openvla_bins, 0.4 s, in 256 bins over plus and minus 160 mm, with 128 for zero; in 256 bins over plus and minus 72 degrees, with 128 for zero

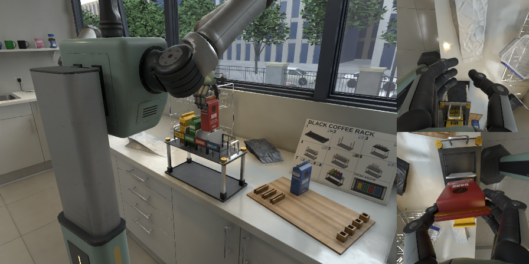R 45 -125 1106, 1 94 34, -68 25 -68, 79, tips 0 -50 145, 23 45 147, 0 47 147, -23 38 147. L -293 -166 1485, 1 94 34, 72 -24 65, 21, tips 0 20 145, 23 -18 146, 0 -18 147, -23 -18 147. Base. Camera 661, -2 -94 -34

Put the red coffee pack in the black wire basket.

128 139 135 127 129 128 129 128 128 128 128 128 128 128 128 128 128 127 128 128 128 128 128 128 128 43 128 128 128 128 128 128 128 128 128 128 128 128 128 128 128
